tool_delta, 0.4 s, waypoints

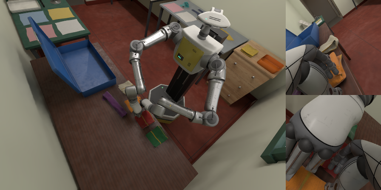R 76 957 442, -10 98 15, 58 18 -79, 29, tips 15 28 134, 26 73 135, 7 73 135, -11 44 72. L 145 957 494, -10 99 14, 59 17 -79, 29, tips 15 -28 134, 26 -73 135, 7 -73 135, -11 -44 71. Base. Camera 1776, 12 84 53, 99 -14 0

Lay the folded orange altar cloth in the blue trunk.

R480485426484501510502t500500500i500501500m500501500r500500500 L508525419483500496502t500500500i500499500m500500500r500500499 B500500500
